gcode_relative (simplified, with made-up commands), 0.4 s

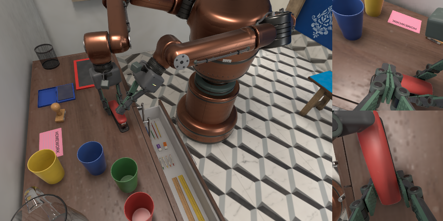R 790 -289 824, 7 9 -99, 79 -61 0, 37. L 839 -212 900, 55 -44 -71, -63 -78 0, 0. Camera 1229 112 1427, -63 -25 -74, -40 92 3

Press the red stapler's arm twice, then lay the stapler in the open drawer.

T1 G91 G1 X-0.5 Y0.0 Z0.2 A0.0 B0.0 C0.0 S0.0
T2 G91 G1 X0.0 Y0.2 Z-30.5 A0.0 B0.0 C0.0 S0.3
